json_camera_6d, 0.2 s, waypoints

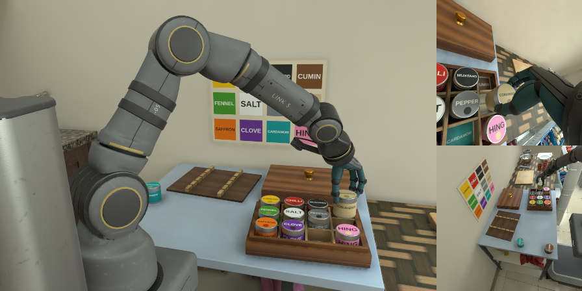R 291 113 797, 2 95 30, 85 -18 50, 43, tips 13 10 105, 18 65 105, 3 66 105. Base. Camera 478, -3 -95 -30
{"arm": {"position": [0.291, 0.113, 0.797], "rotation": [-0.532, -0.239, 0.812, 0.846, -0.177, 0.502], "gripper": 0.043, "thumb": [0.013, 0.010, 0.105], "index": [0.018, 0.065, 0.105], "middle": [0.003, 0.066, 0.105]}, "base": [0.000, 0.000, 0.000]}

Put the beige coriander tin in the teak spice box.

{"arm": {"position": [0.294, 0.114, 0.796], "rotation": [-0.530, -0.238, 0.814, 0.847, -0.179, 0.500], "gripper": 0.028, "thumb": [0.014, 0.024, 0.102], "index": [0.018, 0.056, 0.104], "middle": [0.004, 0.060, 0.104]}, "base": [0.000, 0.000, 0.000]}
